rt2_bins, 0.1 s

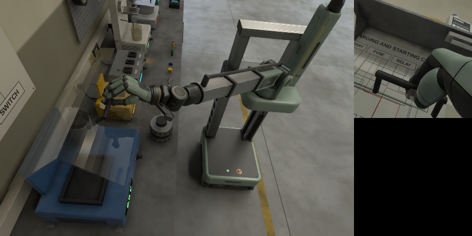R 604 -777 1433, 32 -90 -29, 0 -31 95, 0, tips 17 40 122, 21 49 125, 6 42 120, -12 47 122. Camera 1063 -581 1922, -64 4 -77, -4 100 8

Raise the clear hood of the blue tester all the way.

0 128 115 141 129 128 128 255 128 128 128 128 128 128 128 128 128 128 128 128
